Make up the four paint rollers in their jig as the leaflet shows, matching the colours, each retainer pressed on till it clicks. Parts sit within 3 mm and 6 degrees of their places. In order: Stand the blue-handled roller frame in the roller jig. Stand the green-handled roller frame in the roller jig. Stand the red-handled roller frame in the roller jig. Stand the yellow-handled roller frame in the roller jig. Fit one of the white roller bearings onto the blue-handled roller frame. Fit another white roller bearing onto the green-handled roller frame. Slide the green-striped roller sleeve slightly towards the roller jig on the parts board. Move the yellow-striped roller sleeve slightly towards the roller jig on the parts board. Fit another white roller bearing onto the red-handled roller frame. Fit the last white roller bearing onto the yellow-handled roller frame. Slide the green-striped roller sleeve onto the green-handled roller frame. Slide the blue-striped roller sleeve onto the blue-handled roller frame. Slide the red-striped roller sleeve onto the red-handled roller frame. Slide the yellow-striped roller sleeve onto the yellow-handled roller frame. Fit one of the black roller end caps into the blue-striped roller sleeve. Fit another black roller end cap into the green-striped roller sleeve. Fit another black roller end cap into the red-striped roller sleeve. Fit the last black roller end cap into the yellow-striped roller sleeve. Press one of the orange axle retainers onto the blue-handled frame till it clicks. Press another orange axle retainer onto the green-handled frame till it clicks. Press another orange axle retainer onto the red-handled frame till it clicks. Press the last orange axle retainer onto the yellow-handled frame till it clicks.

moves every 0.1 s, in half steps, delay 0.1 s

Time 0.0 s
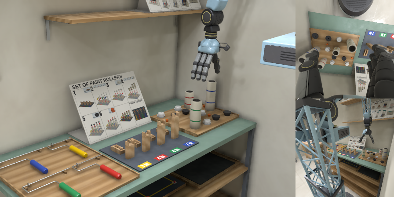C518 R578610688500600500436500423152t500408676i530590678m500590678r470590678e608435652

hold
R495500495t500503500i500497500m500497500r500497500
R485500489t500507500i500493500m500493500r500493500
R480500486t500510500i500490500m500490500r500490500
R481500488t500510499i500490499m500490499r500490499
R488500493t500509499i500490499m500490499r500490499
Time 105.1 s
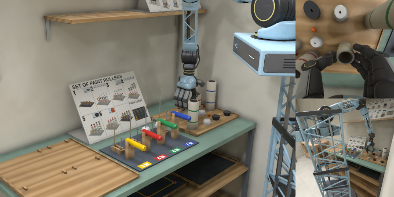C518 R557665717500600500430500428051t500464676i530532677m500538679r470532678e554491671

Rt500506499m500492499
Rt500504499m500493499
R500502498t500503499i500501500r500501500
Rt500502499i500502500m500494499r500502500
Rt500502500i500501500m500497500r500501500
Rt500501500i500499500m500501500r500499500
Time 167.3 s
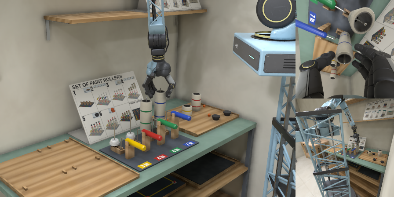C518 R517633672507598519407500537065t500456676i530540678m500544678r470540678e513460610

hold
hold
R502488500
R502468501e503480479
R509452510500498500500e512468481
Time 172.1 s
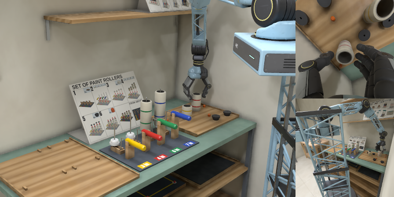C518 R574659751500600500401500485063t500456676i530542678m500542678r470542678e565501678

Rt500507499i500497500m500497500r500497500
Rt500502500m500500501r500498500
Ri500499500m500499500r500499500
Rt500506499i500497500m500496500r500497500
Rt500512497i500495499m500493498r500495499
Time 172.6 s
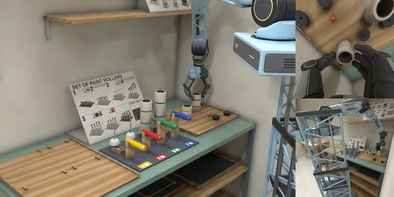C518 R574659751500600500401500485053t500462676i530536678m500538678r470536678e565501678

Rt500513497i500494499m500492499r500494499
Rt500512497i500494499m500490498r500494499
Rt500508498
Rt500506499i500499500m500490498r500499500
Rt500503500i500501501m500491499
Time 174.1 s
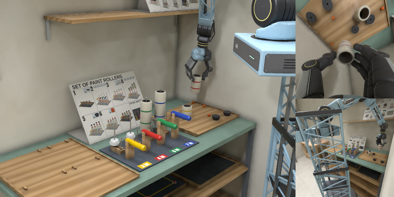C518 R573629750490599510402491485051t500464676i530533678m500538678r470533678e573472673

R473402465503500503500r500499500e492414449
R465410457500500502500e484420444
R459418448t500504499m500494499e477428440
R452428439m500495499e468436436
R447440433e461444433
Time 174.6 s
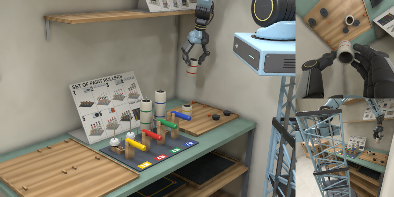C518 R564604739487598513402489485051t500464676i530532678m500538678r470532678e572448658

R439452426498500499500t500503499e457452434
R436464423495500497500
R435476419495500495500r500501500
R435488417495500495500
R430494416495500495500t500504500m500493499r500499500
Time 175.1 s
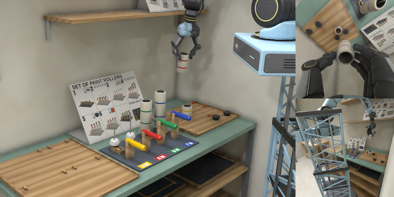C518 R548593718489599510402491485051t500464676i530532678m500538678r470532678e562435641

R430498416t500505499r500499500
R433500418495500497500i500499500
R435500417495500495500m500494499
R433500418495500495500t500504499e448496438
R432500416495500497500t500503500i500501500r500501500e450496438
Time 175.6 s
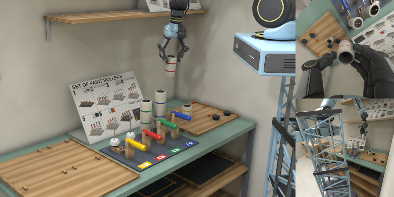C518 R530593695493600507401494485051t500464676i530532678m500538678r470532678e550431625

R432500416495500497500m500495499e454496439
R433500418495500495500
R433502418
R433502418497498497500t500503499
R435506417495500497500
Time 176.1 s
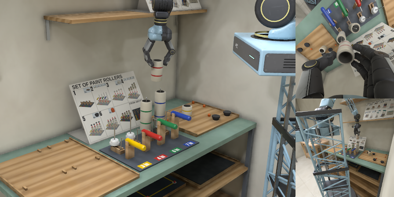C518 R512594672496600503401496486051t500464676i530533678m500538678r470532678e538430609

R435514419495500497500
R436528421495500497500
R436538423t500504499m500494499e452530454
R441550428498500499500e451536458
R447558433i500499500e454540472
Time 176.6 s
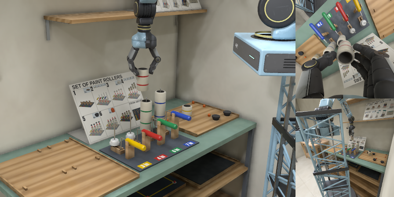C518 R495600651499600500401499486051t500464676i530533678m500538678r470532678e527434595

R455562443e459540483
R464558455e465538492
R474546467e475530498
R482530478e484520500
R491516488e492510502
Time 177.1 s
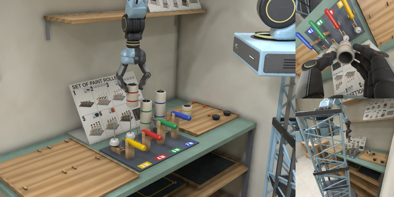C518 R485615638500600500401500486051t500464676i530532678m500538678r470532678e516445589

Re499502504
hold
hold
R502500500
hold
hold
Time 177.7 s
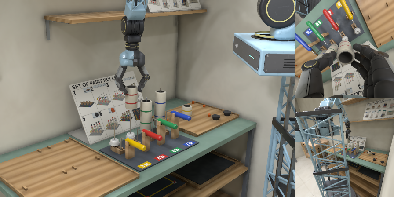C518 R484616637499600500401499486051t500464676i530532678m500538678r470532678e515446590

hold
R498516499
R494536499
R494554499
R496562501500500502500
R502572501
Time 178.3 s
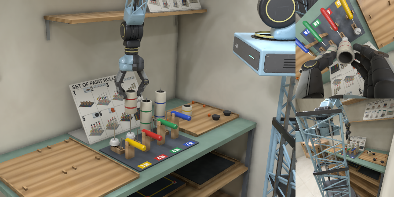C518 R483623637499600499401499486051t500464676i530532678m500538678r470532678e512451593

R500578500
R498574500
R498564500
R502546500
R502528500
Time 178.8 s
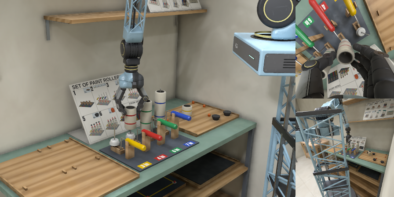C518 R483644637499600499401499486051t500464676i530532678m500538678r470532678e507467604

R502512500
hold
hold
hold
hold
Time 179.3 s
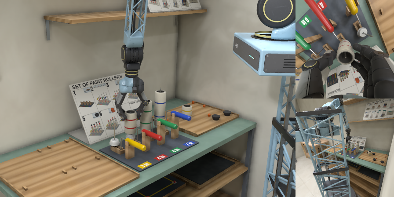C518 R483646637498600500401498486051t500464676i530532678m500538678r470532678e507468605

R500500500
R500504500
R500510500
R500512500
R498510500
R500510500
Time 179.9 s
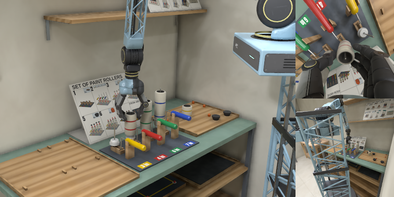C518 R483649637498600500401498486051t500464676i530532678m500538678r470532678e506470606

R500510500
R500512502
R500510502
R502506500
R500502500
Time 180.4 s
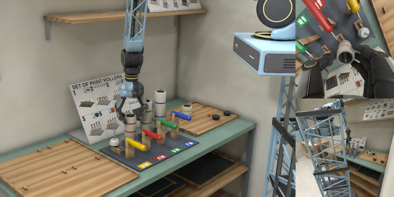C518 R483651637498600500401498486051t500464676i530532678m500538678r470532678e505472607

hold
R500500500
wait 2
Rt500502500m500497500
Rt500501500m500499500
Rt500499500i500501500m500501500r500501500
Rt500499500
Rt500498500i500502500m500501500r500502500
Rt500498500i500502500m500501500r500502500
Rt500494500i500506500m500505500r500506500
Rt500492500i500510500m500508500r500510500
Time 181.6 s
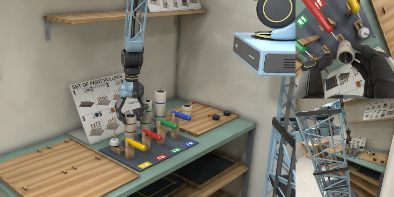C518 R483652637498600500401498486055t500462676i530534678m500540678r470534678e506473608

Rt500492500i500510500
Rm500503500
Rm500499500r500503500
hold
R500488500e499492488
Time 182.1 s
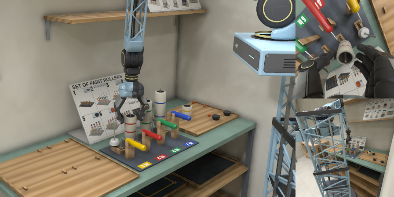C518 R483652637498600500401498486069t500454676i530544678m500547678r470544678e506473608

R500470500
R505448503
R510432508500498500500
R522420522
R536416539500498498500
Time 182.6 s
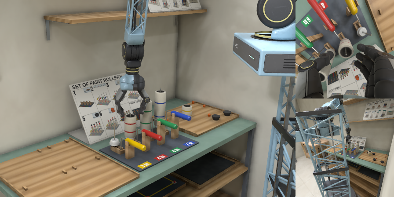C518 R484641638498600500401498485069t500453676i530544678m500545678r470544678e508464604

R550418552500498498500e542436504
R555426559500498498500e546442512
R561436565500498498500e546452522
R566446570500496498500e546460530
R569456574e547468540
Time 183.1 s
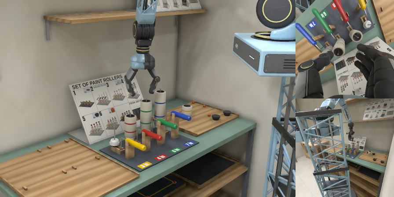C518 R499619654498600500402498483069t500453676i530544678m500545678r470544678e524445609

R574470577500496498500e544480547
R575482581e542490554
R575492581500496500500e541498560
R575504581500496500500e538506565
R575514581500496498500e537516567
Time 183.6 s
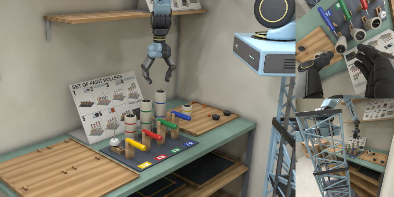C518 R516613673499600500402498479069t500453676i530544678m500545678r470544678e533442621

R573526579e538526571
R572538575502498500500e536534574
R568550570502496500500
R561560565
R556570561500498500500
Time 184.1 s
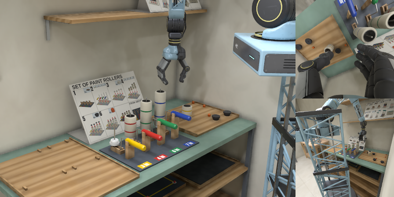C518 R536622694499600500403499476069t500453676i530544678m500545678r470544678e543450641

R553578557500498500500
R550584552502496500500
R549584550
R544578545502498501500e533570558
R539568540
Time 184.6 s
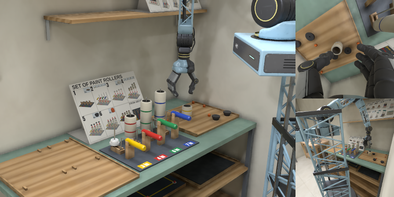C518 R551645710500600499404500473069t500453676i530544678m500545678r470544678e553473663

R528552530
R519534520
R511518510
R505506503
hold
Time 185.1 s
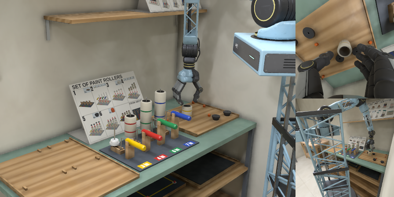C518 R557656717500600500404500473069t500453676i530544678m500545678r470544678e557481669

R498498499500498500500
hold
R500500500
hold
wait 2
R500514498
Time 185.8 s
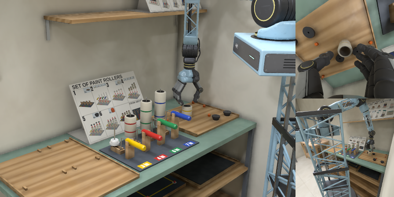C518 R557656717500600500404500472069t500453676i530544678m500545678r470544678e557481669

R500530498
R500540500
R500540502
R502532500
R502522500
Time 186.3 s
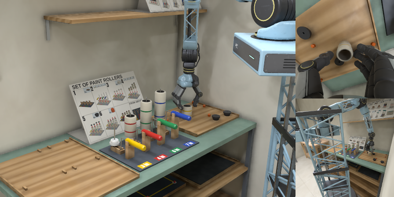C518 R557663717500600499404500472069t500453676i530544678m500545678r470544678e557488672

R500510500
hold
hold
hold
Rt500504500i500497500m500496499r500497500
Rt500507500i500493500m500493499r500493500
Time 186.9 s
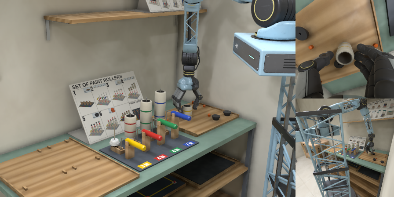C518 R557666717500600500404500472069t500453676i530544678m500545678r470544678e558490672

Rt500510500i500490500m500490500r500490500
Rt500502500i500499500m500499500r500499500
Rt500507499i500497500m500497500r500497500
Rt500502500i500498500
Rt500504500i500495500m500495500r500495500
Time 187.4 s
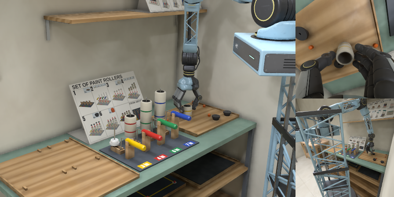C518 R557666717500600500404500472054t500461676i530538678m500538678r470538678e558490672

Rt500502500i500499500m500499500r500499500
Rt500508498i500498499m500497499r500498499
Rt500512497i500496499m500494499r500496499
Rt500512497m500493499
Rt500511498i500495500m500490499r500496500
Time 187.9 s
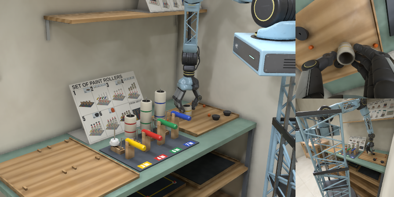C518 R557666717500600500404500472051t500466675i530533677m500539678r470533677e558490673

Rt500508499m500488498
Rt500506499i500499500m500490499
Rt500504499i500501500m500491498r500501500
R500490500t500501500i500503501m500493499r500502501
R500472500r500503500
